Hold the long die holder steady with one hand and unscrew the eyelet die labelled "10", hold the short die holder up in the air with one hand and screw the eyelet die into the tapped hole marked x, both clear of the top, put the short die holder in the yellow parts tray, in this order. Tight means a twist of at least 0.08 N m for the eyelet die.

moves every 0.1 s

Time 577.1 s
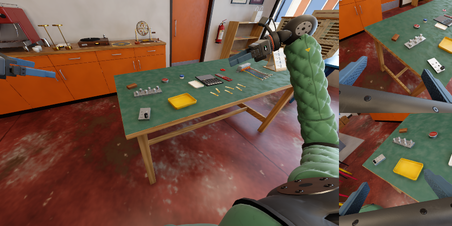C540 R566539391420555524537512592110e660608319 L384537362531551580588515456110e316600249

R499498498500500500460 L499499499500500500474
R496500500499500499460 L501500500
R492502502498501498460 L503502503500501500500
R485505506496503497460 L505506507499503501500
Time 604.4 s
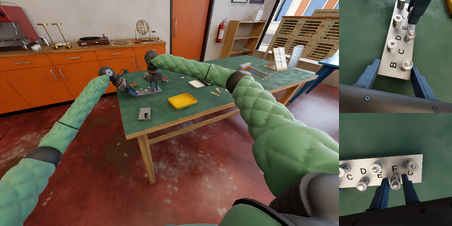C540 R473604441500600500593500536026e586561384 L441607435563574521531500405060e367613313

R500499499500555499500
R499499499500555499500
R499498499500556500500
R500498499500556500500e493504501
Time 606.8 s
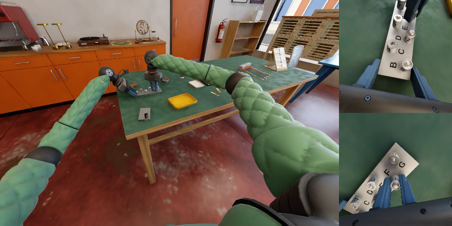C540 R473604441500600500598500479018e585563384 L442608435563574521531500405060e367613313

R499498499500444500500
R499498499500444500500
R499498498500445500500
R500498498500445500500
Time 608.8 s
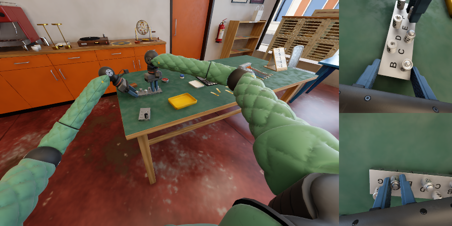C540 R473604441500600500425500434018e586558384 L441608435563574521531500405060e367613313

R499498499500488500500
hold
hold
R500498499500501500510
R500498498500505500508
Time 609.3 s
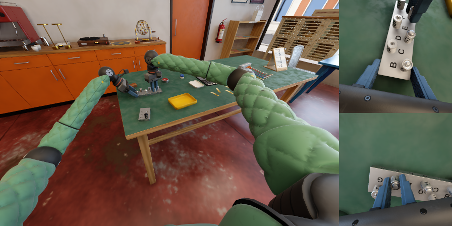C540 R473604441500600500427500432025e586557384 L441608435563574521531500405060e367613313

R500498498500523500500e492501502
R499498499500543500500
R500498499500553500500
R500498499500555500500
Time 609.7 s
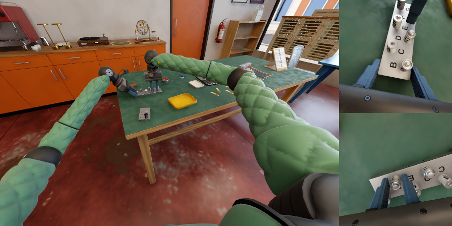C540 R473604441500600500401500489026e586557384 L442607435563574521531500405060e367613313

R500498499500555500500
R499499498500554500500
R499499498500556500500
R500498499500556500500
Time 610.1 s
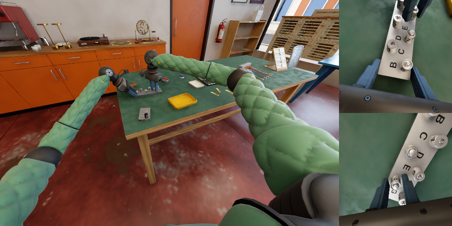C540 R473604441500600500424500565026e586558384 L441607435563574521531500405060e367613313

R500498499500555500500
R500499499500555500500e491504502
R499498499500555500500 Le507503503
R500497499500555500500
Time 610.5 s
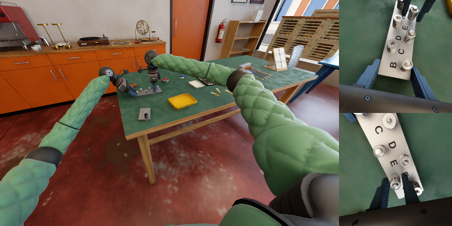C540 R473604441500600499497501600026e586559384 L441608435563574521531500405060e368614313

R500499498500555499500
R500498499501554499500
R499498499501555500500
R500498499500556500500
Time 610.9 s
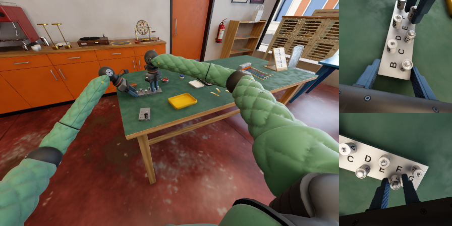C540 R473604441500600500563500578026e585561384 L441608435563575521531500405060e368614313

R500499498500556500500e491504502
R499499498500556500500
R500498498500555500500
R500498499500556500500
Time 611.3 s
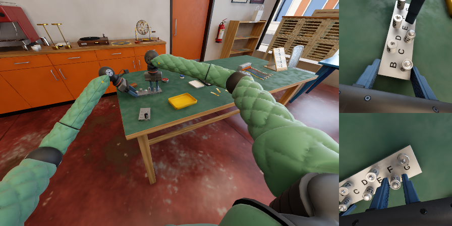C540 R473604441500600500600500495026e585562384 L441608435563574521531500405060e368614313

R500498499500556500500
R499498499500555500500
R499498499500555499500
R500498499500554499500
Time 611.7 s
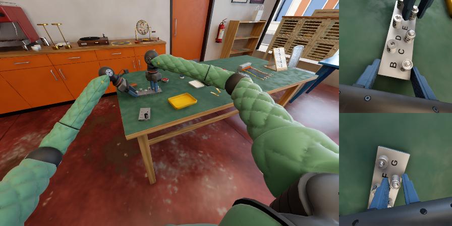C540 R472604441500600499565499424026e585563384 L441608435563574521531500405060e368614313

R500499499500555500500
R500499499500552500500e493505501
R500498498500533500500
hold
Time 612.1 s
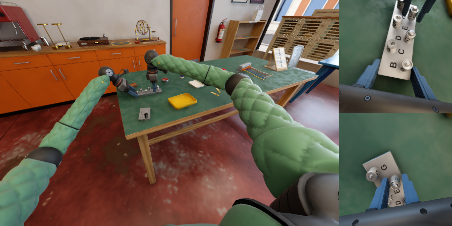C540 R473604441500600500510500401026e585564384 L441607435563574521531500405060e368614313

hold
hold
R499499499500500500474
hold
hold
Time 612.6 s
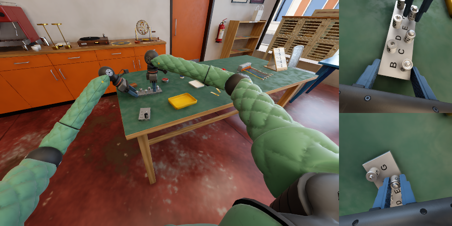C540 R473604441500600499510499401018e585564384 L441607435563574521531500405060e368614313

hold
R500498498500488500500
R500498498500466500500
R500498499500450500500
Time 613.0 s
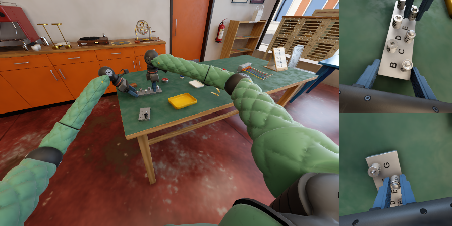C540 R473604441500600499542499409018e585564384 L441607435563574521531500405060e368614313

R500498499500444500500
R500498499501445500500
R500498499501444500500
R500498499500445500500
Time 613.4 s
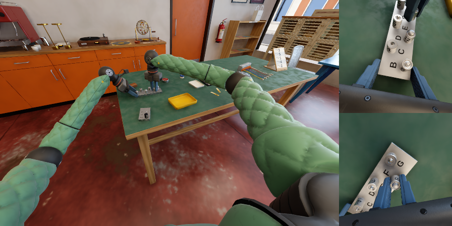C540 R473604441500600500595500470018e585562384 L442607435563574521531500405060e368614313

R500498499500445500500
R500498499500445500500
R500498499500445500500
R500498499500445500500
